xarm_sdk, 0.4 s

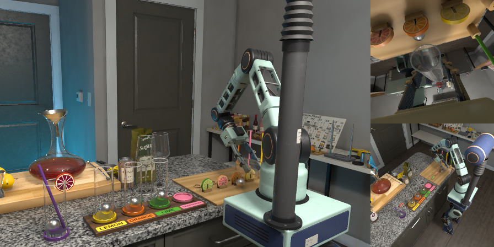R 329 -192 1032, -74 0 -67, -1 -100 0, 57. Base. Camera -521 728 1397, 81 -56 -16, -57 -82 2
arm.set_servo_cartesian([328.7, -192.1, 1032.1, 179.9, 47.7, -0.5])
arm.set_gripper_position(352)
base.move(0.0, 0.0, 0.0)

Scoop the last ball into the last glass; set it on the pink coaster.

arm.set_servo_cartesian([293.2, -185.0, 989.0, 180.6, 47.9, 0.2])
arm.set_gripper_position(293)
base.move(-0.1, 0.0, 0.0)
